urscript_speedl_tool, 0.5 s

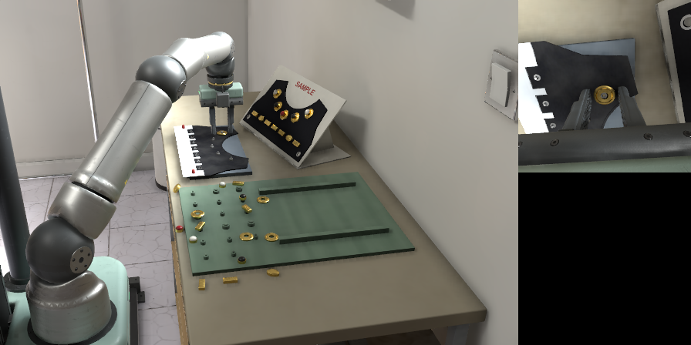R -99 641 1517, 0 100 0, 98 0 19, 34. Camera 671, 0 45 89, 100 0 0

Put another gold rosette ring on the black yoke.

speedl(in_tool([-0.133, 0.016, -0.107, 0.00, 0.00, 0.00]), a=5)
rq_move(169)
